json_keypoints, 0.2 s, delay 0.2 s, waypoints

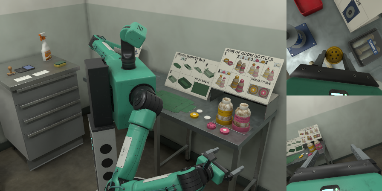R 272 -614 267, 94 32 -7, 31 -94 -12, 110. L 256 927 91, 6 38 -92, 99 -17 -1, 56. Base. Camera -286 -1327 968, 27 86 -44, 95 -31 -2
{"right": {"points": [158.7, -652.6, 275.6, 251.7, -552.8, 274.7, 292.3, -675.4, 259.4]}, "left": {"points": [248.5, 881.3, 201.8, 293.3, 920.7, 90.9, 217.9, 933.6, 91.4]}, "base": [0.0, 0.0, 0.000]}

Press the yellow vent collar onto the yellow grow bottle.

{"right": {"points": [158.7, -652.5, 275.5, 251.7, -552.6, 274.8, 292.3, -675.2, 259.3]}, "left": {"points": [286.0, 792.3, 226.7, 329.4, 826.6, 115.8, 270.6, 845.7, 116.0]}}
